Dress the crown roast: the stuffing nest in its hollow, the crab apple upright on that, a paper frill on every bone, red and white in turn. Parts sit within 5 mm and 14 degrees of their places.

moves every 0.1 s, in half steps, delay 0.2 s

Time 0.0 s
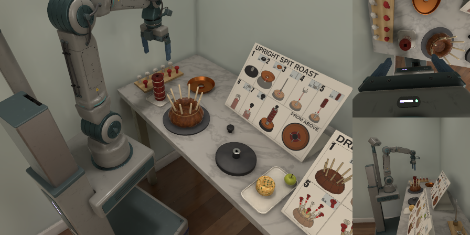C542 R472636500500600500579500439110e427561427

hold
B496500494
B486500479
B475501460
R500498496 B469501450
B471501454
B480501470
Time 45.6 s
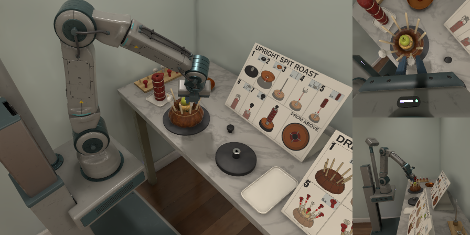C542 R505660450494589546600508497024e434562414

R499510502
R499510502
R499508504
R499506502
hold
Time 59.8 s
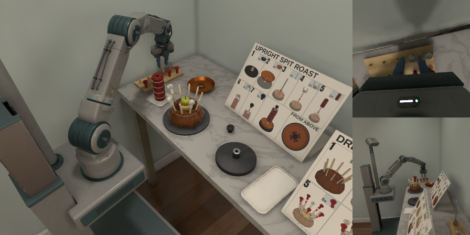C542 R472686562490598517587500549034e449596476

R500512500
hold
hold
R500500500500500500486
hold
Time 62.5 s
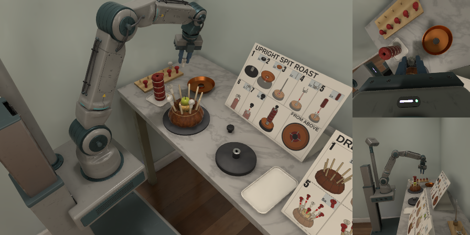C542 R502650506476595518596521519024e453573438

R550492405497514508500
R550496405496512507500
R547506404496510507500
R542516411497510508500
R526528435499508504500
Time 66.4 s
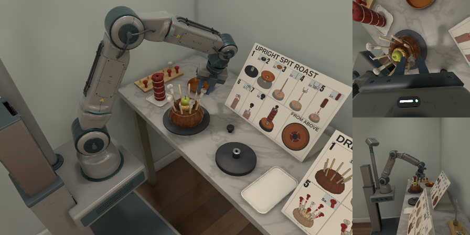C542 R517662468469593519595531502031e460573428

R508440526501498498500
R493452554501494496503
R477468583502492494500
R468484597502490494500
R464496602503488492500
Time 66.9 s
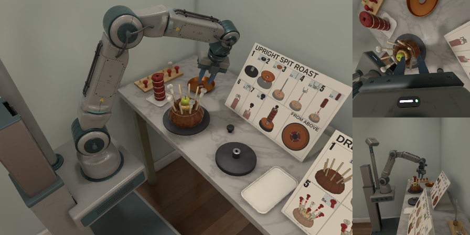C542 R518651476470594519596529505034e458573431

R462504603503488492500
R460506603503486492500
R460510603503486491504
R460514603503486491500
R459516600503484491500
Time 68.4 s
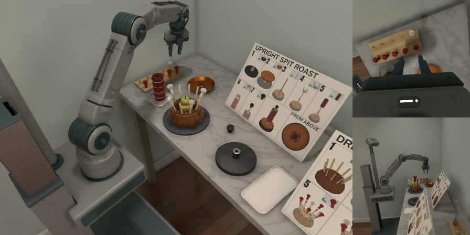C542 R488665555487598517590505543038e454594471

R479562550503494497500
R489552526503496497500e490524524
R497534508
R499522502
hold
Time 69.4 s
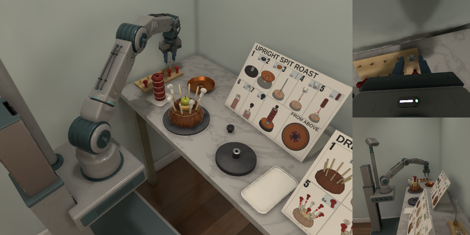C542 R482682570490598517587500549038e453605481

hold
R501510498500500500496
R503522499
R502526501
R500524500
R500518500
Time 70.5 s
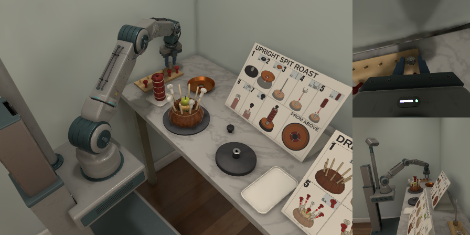C542 R482688570490598517587500549034e453607482

hold
R500500500
R500500500500500500496
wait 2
R500472500
R501442498
R506420483498502499500
R512414464494504500500
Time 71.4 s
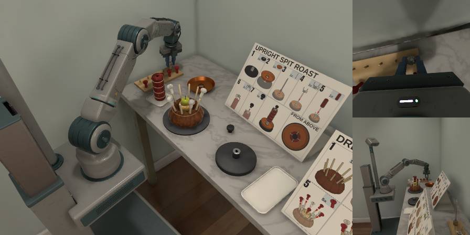C542 R482684570490598517587500549024e453605481

R519420441491506501500
R524430422491508501500
R528444410491510501500
R529450404489510501500
R530458403487510502500
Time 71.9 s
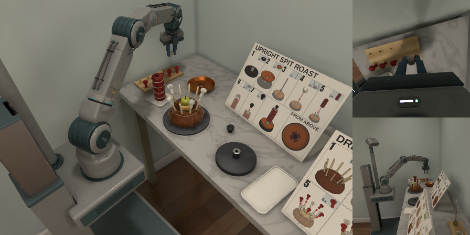C542 R487663553491599512590503544024e452591470

R531462401487512502500
R533468399487512500500
R532470397489510501500
R532474397489510503500
R533478395487512502500
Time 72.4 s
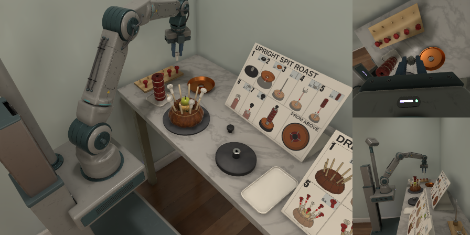C542 R494654529491599504594508534024e450579455

R533484395487512500500
R530488396489510501500
R530496396491508501500
R526506401491506501500
R518518426494504500500
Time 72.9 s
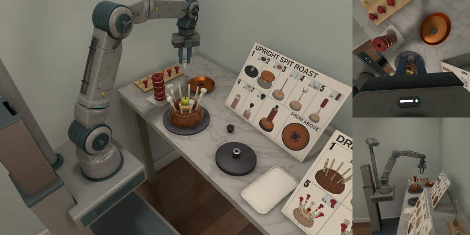C542 R502649501489599495596512524024e448572442

R509526453496504501500
R504526476
R499520491
R497510497
hold
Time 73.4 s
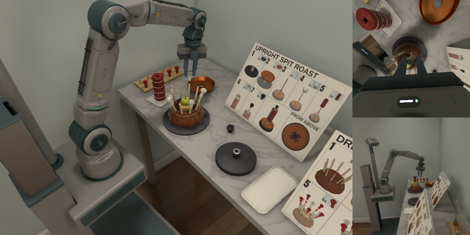C542 R505655486488599492597513520024e448570438

hold
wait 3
R502504501
R501506498
R501510498
R499510496
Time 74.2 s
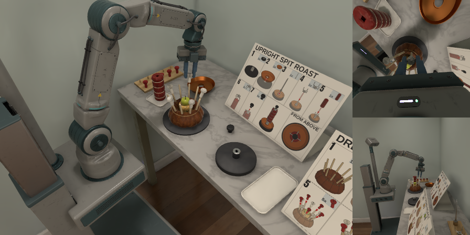C542 R505656486488599492597513520024e448571438

R499510496
R499510496
R499510497
R499512497
R499510497
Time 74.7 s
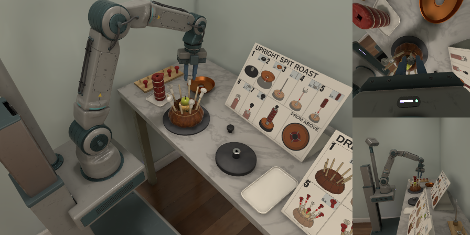C542 R505659485488599492597513520024e448571438

R499510496
R499510496
R499510497
R498508499
R500504500
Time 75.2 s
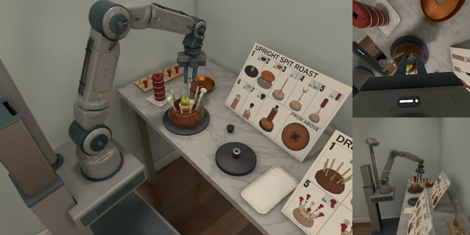C542 R505661484488599492597513520024e448571438

hold
hold
R500500500501500498510
R500500500501500498507
R500500500500500500500
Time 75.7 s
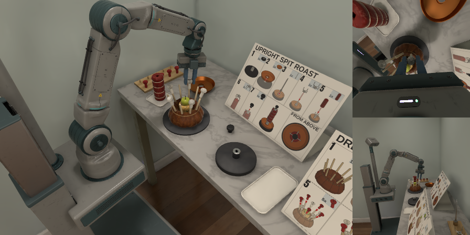C542 R505662484488599492597513520029e448571438

hold
hold
hold
R502474507
R503448518
R489440539501502498500
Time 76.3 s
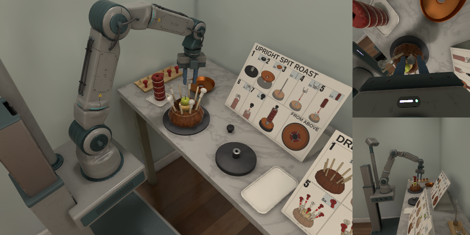C542 R505662485488599492597513520031e448571438

R474450561501506498503
R454470575501508496500
R438490581501510496500
R426506579504512495500
R421516573504512495504
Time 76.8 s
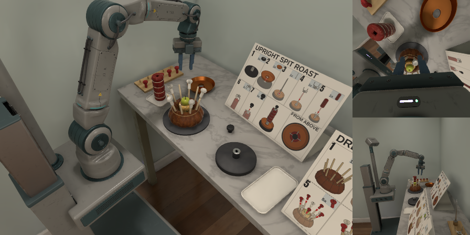C542 R496650501491599493598510515034e444571442

R417524565504512495500
R415530560504512495500
R413536553504512495500e466500520
R413542547504512495500
R413550539504512495500
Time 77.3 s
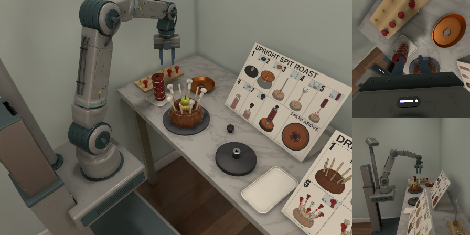C542 R477656517494600496600506505038e437571447

R418556532504512495500
R424566526504510495500
R435574519503508497500
R459568510501506498500
R482552504501504498500
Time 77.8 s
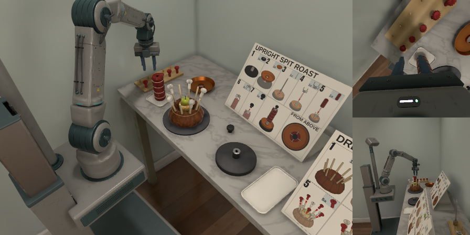C542 R455671526499600499600501495038e430573454

R493536502
R498522499
R500510500
hold
hold
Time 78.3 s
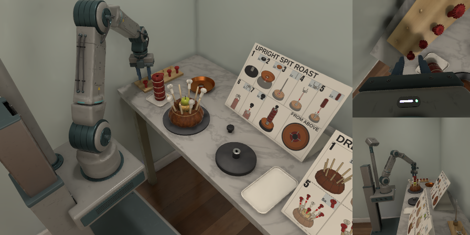C542 R451682527500600500600500492038e430575458

hold
hold
R498512499502500501496
R498522499
R498526499
R500524500
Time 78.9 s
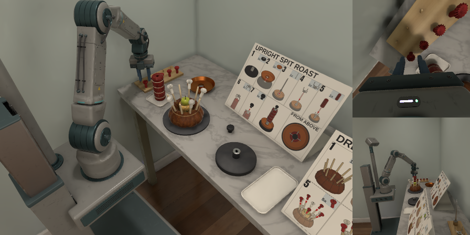C542 R451685527500600500600500492034e431575458

R501518498
R501512498
hold
hold
R500498500500500500486
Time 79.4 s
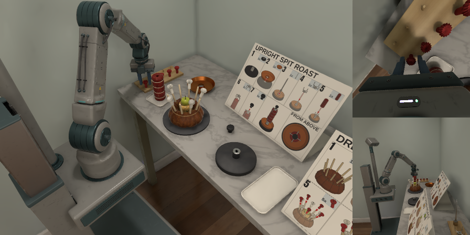C542 R451689527500600500600500492034e431577460

hold
R500500500
hold
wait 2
R500472500
R499442497
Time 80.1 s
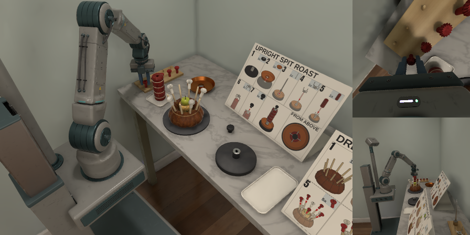C542 R451689527500600500600500492024e431577460

R494422479499500497500
R488418458500500494500
R485424436499500491500
R486434420499500489500
R495444408500500487500
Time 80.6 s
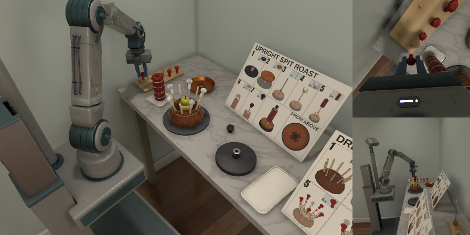C542 R448670519504600501600496492024e426568446

R503448402500500487500
R516454402498500487500
R528460404498502487500
R540464404498502487500
R552468406498500487500
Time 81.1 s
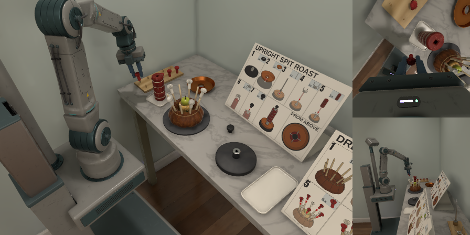C542 R450657494515599501598485492024e419561418

R564474414500500487500
R576480422500500487500
R586488431499500489500
R586498442499500491500
R571512462499500491500
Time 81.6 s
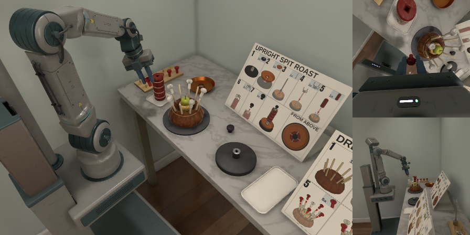C542 R467651472526597501596474492024e414561400

R549522480
R527522494
R513516498
R504510499
hold
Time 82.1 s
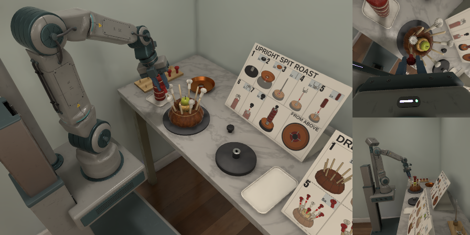C542 R479655466529596500595471492024e415561402

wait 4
R500502500
R502506501
R502510501
R503512499
R504510499
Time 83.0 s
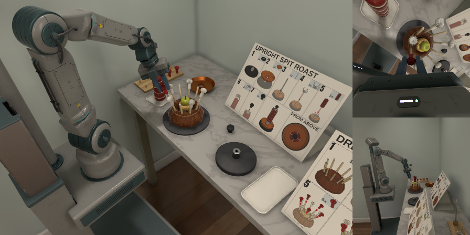C542 R479657466530596501595471492024e416561403

R504510499
R504510501
R502512501
R504512501
R504510499
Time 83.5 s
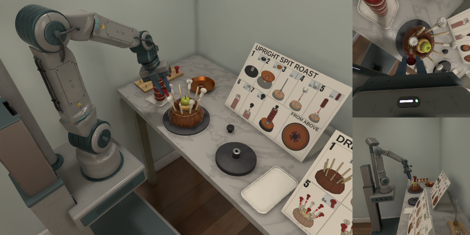C542 R480659466530596500595471492024e417561405

R504510499
R503510499
R502508501
hold
R500502500
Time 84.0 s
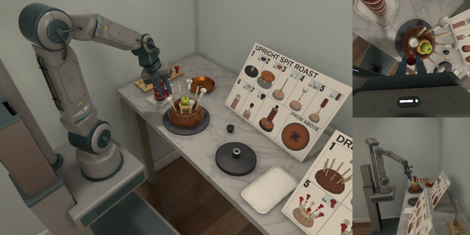C542 R481662466530596500595471492024e418560407

hold
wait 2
R501500498500500500510
R501500498500500500507
hold
hold
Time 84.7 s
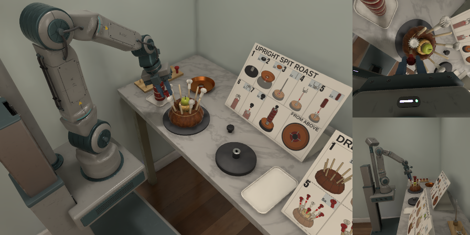C542 R481663466530596501595471492034e418560407

hold
hold
R491472501
R482444504500502500500
R472432529501506503500
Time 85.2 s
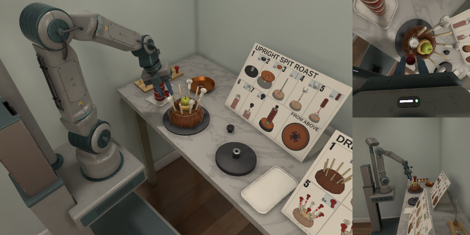C542 R481661466530596500595471492031e417561406

R468438559502512507503
R467458586501518509500
R467476601503520509500
R468494610503522511503
R472506611504524512504
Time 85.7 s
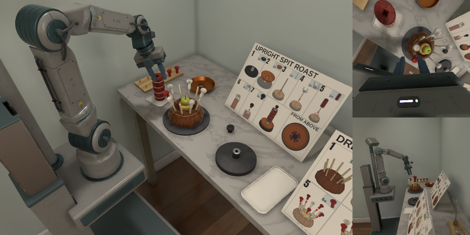C542 R473648480525597499595475482034e418560411

R472518611504524512500
R472524609504524514500
R476534606504524514500e520528599
R477546602504526512500
R478560594504524512500
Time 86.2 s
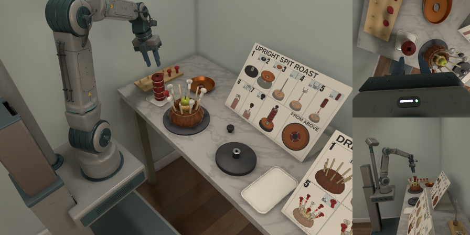C542 R466651509514599497591486460038e426565437

R481572584506522513500
R486584569505520510500
R489592553504520508500
R494584532504514508500
R498564514504508506500
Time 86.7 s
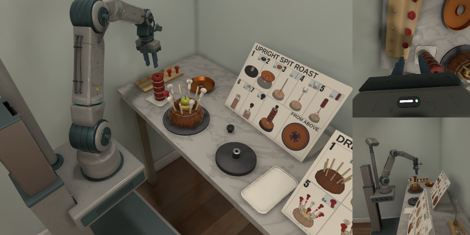C542 R461669532503600498581496442038e430576460

R501540503
R500524500502502501500
R500512500
hold
hold
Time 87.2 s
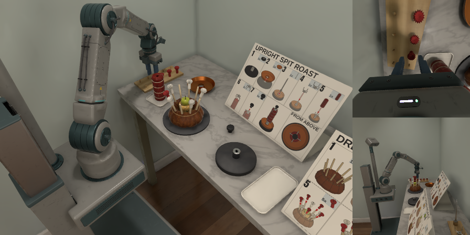C542 R461682535500600500578500437038e432580464

hold
hold
R501510498500500500496
R500522500
R500526500
R500524500
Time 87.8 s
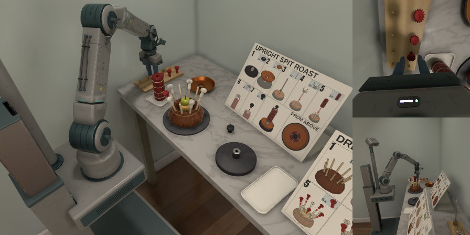C542 R461684535500600500578500437034e433580465

R501516498
R500510500
hold
R500502500
R500500500500500500487
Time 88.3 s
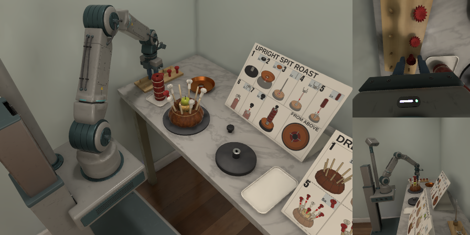C542 R461688535500600500578500437034e433582467

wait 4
R500500500500500500496
hold
hold
R501472498
R501442498
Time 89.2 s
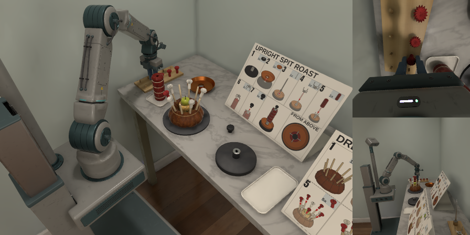C542 R461688535500600500578500437024e433582467

R502416494503500499500
R504406487503500499500
R509400473504500499500
R516404457507500498500
R522414440507500498500
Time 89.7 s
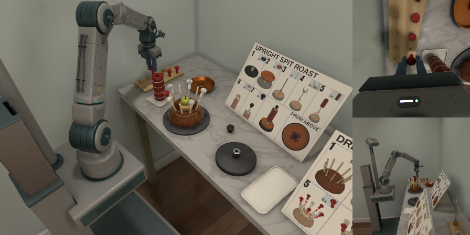C542 R462667532501600503578501437024e431574456

R526426428507500498500
R528438421507500498500
R533448414507500498500
R535458408509500499500
R536468404509500499500
